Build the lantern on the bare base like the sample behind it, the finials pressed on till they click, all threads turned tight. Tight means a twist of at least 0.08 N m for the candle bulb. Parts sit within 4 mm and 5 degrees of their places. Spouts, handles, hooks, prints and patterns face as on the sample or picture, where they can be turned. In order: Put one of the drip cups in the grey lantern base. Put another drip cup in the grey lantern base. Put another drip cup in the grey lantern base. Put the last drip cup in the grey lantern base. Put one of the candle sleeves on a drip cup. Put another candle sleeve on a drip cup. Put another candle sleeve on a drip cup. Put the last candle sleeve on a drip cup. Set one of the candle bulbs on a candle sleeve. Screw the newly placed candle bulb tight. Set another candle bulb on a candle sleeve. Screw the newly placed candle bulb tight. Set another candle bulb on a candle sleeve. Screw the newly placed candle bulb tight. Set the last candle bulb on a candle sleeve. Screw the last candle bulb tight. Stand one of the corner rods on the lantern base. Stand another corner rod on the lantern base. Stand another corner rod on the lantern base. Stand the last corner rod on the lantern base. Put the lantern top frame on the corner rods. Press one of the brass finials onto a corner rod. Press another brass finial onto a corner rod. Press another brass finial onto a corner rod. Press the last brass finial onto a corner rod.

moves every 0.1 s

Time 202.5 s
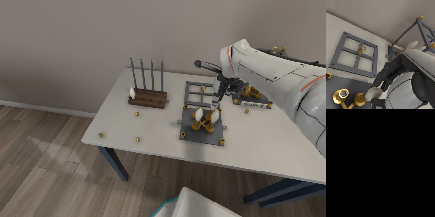C549 R566625375497600491546510588027t521543676i533591678m508591678r486557594l469555584e551531249 E527549

R501499499502474501500
R501499499501475501500
R501499499501475501500
R500499499501475501500
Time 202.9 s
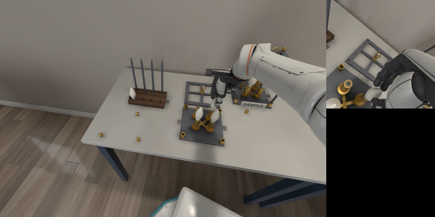C549 R566624375500600491513509599027t521543676i533591678m508591678r486557594l469555584e552531248 E527549

R500500499500474501500
R500500499500474501500
R501499500500473502500
R501499499500470502500
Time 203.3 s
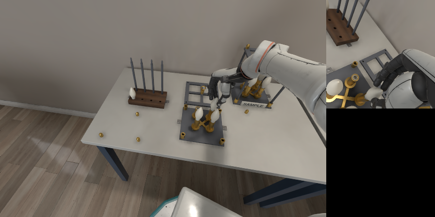C549 R566625374504600492469509594027t521543676i533591678m508591678r486557594l469555584e553532254 E527549

R500500499500468501500
R500500499500465501500
R500499499500463501500
R501499499499460501500
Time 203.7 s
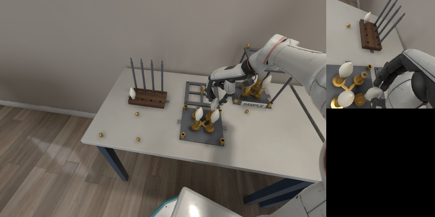C549 R566625374508600495426509566027t521543676i533591678m508591678r486557594l469555584e557534264 E527549

R500500499499457501500
R500500499499455501500
R500500499498453501500
R500500500498462501500
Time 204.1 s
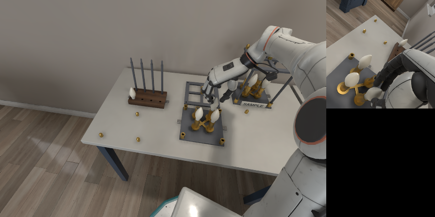C549 R566624375510600501401510514027t521543676i533591678m508591678r486557594l469555584e562540280 E527549

R500500500498481501500
hold
hold
hold
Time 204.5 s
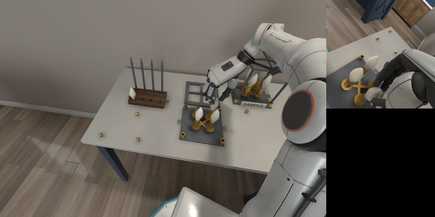C549 R566624375509600502401509488027t521543676i533591678m508591678r486557594l469555584e563542285 E527549

R500501499t501504500i500495500m500495500
R500501498
R500501498t500504500i500494500m500495500
Rt500504500i500494500m500495500
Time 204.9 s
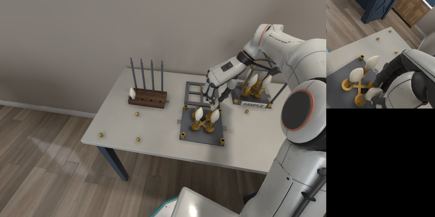C549 R566625375509600501401509488018t521547676i534586678m508586678r486557594l469555584e564543285 E527549

Ri500500499m501500500
R501499499500503500500t500501499i500498499m500499499l501500500
R501500499500519500500t501507498i499495498m500496498r500500497l501500498
R501499499500537500500t501512496i499491498m500493497r500500496l501501496
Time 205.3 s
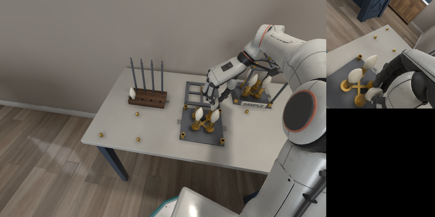C549 R566625375509600501401509493017t521547676i534585678m509586678r486557594l470555584e563541283 E527549

R501499498501546499500t502514496m500492497r500500496
R501499498501546499500r500500496l501501496
R501499498501544500500r500500496l501501497
R501499498502541500500r500500496l501501497
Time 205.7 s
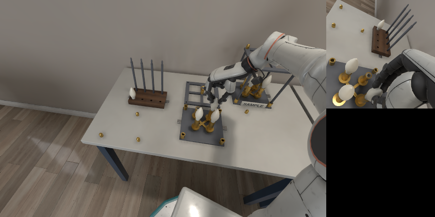C549 R566625375507600493422509562015t520548676i534583678m509586678r486557587l470557579e559535267 E527549

R501499498502538499500r500501496l500501497
R501499498501535499500r500501496l500501497
R501499498501533499500
R501499498501530499500t503513496r499501497l500501497
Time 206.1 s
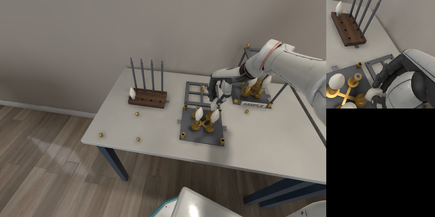C549 R566625375502600491466509594015t521549676i534583678m509586678r486558583l470558575e554532255 E527549

R500499498501527499500
R500499498500526499500m499491496r499502498
R500499498500525499500
R500499499500525499500
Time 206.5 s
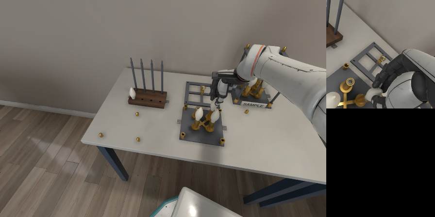C549 R566625375499600492505508600014t521549676i534583678m508585678r486560581l469559573e552531249 E527549

R500499499500525499500r500502498
R500499499499526499500
R500499499499527499500
R500499499499528499500
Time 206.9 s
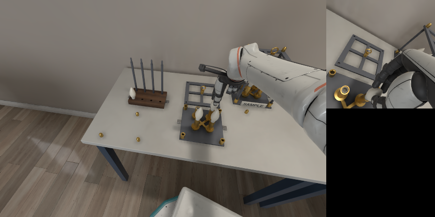C549 R566625375496600492542509590014t521549676i534583678m508585677r486561579l469559572e551531248 E527549

R500499499500530499500
R500499499499536500500
R500499499499540500500
R500500499499543499500
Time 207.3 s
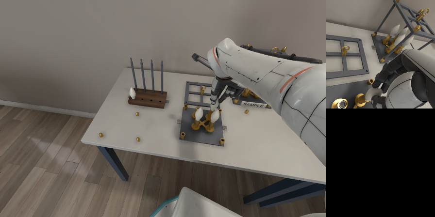C549 R566625375493600495578509563014t521549676i534583678m508585677r486561579l469559572e550532254 E527549

R500499499499546499500
R500499500499548500500t503513496i498493497m500494497
R500500500499549501500
R500500500498550501500
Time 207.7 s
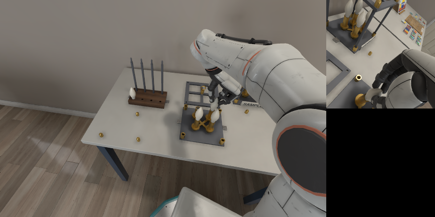C549 R566625375492600502600508497014t521548676i534583678m508584677r486561579l469559572e548536272 E527549

R500499500498551501500
R500499500499553501500
R500500500500555501500
R500500500500556501500
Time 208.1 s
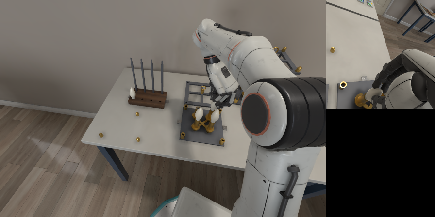C549 R566625375495600507569509428014t521549676i534583677m508584677r486561579l469559572e549545291 E527549

R500500500499556501500
R501500500500555501500
R501500500500552501500
R501500500500548501500
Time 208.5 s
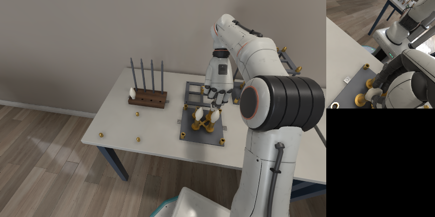C549 R566625375502600509493509401014t522549676i534583678m508585677r486561579l469559572e556552300 E527549

R501500500501545501500
R501500499501538501500
R502499499501521501500
hold
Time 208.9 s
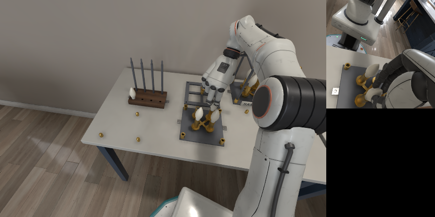C549 R566626375506600505436508423014t522549676i534583678m508585677r486561579l469559572e561551299 E527549

hold
Rt502511497i498493498m500494498
R501498499t501505498i499497499m500497499
R501498499501500500500t500499500i500501500m500501500
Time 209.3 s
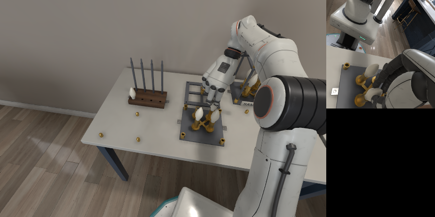C549 R566625375506600506436508424014t522549676i534584678m508585677r486561579l469559572e561551299 E527549

R501498499501497500500
R501498498501482500500t500498500i500501500m500502500
R501499498501466500500t500497500i500502500m500502500
R500499499500457499500t500497500i500503500m500503500
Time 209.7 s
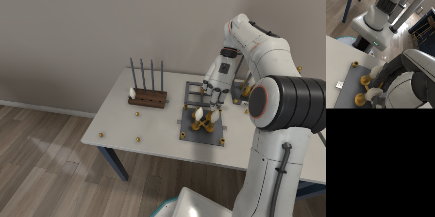C549 R566625375502600509465509407020t521546676i534586678m508588677r486561579l469559572e559551299 E527549

R500499499500453499500
R500500499500449499500t500499500i500502500r500499502l500499502
R500499498499446499500t500498500i500502500l501497504
R500499499499444498500t500498501m501501501r500497508l501497508
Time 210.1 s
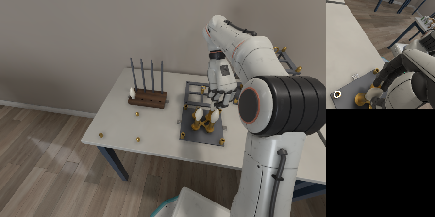C549 R566625375495600508540509409024t521544676i534589678m508589677r486560582l469557575e552548296 E527549

R500499499500443499500t500498501r500498505l500499505
R500498499500444499500r500496506l500499503
R500498498501446499500i499501500r500497505l501500502
R500498499501448499500l501500502
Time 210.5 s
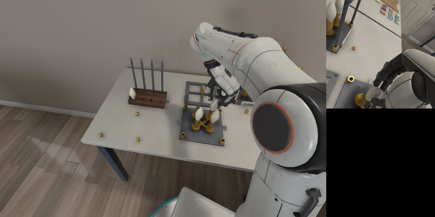C549 R566625375491600502595509469026t521543677i534590678m509590678r486555590l469556581e548539280 E527549

R500498499501450499500r500500503l501501504
R499498499501451499500r500501502l500500503
R499499498501452500500m500501500r500501502
R500499498501453500500r500501502l500499501
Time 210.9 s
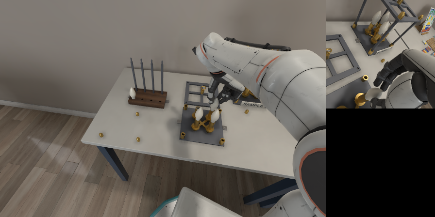C549 R566625375492600495594509533027t521543677i533591678m509590678r486556593l469556584e550533262 E527549

R500498498502455500500
R500498499502458501500
R501498499502463501500
R501499499502468500500
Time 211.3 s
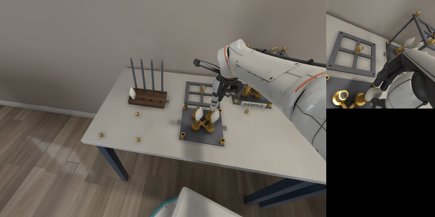C549 R566625375496600491551510585027t521543677i533591678m509591678r486557594l469555584e551532250 E527549

R501499499502471500500
R501499499501474501500
R501499499501475501500
R500498499501475501500
